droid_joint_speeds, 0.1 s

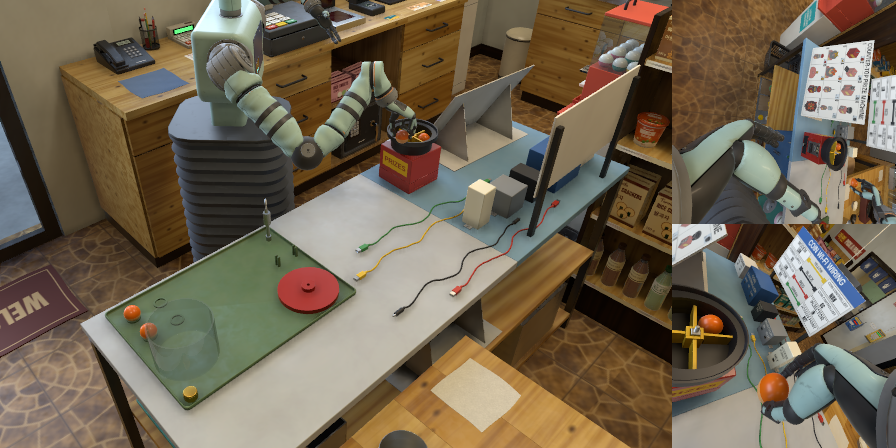R joints 42 32 -21 109 68 -131 95, 518 -205 239, -1 -1 -100, 97 -23 0, 21, tips 13 16 104, 13 61 106, 5 37 53. L joints -38 71 50 138 132 -68 136, 300 301 374, 36 -93 -8, -39 -23 89, 81, tips 13 10 103, 18 -89 104, 3 -90 105. Torso joints 343. Base. Camera 342 -1691 1063, -1 79 -62, 100 2 1

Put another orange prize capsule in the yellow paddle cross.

[0.40, -0.28, -0.31, -0.59, -0.28, 0.70, -0.72, 0.93, 0.000, 0.000, 0.000, 0.000, 0.000, 0.000, 0.000, 0.000, 0.000, -0.01, -0.01, 0.02, 0.01, 0.01, -0.01, 0.00, 0.00, 0.000, 0.000, 0.000, 0.000, 0.000, 0.000, 0.000, 0.000, 0.000, 0.000, 0.000, 0.000, 0.00]
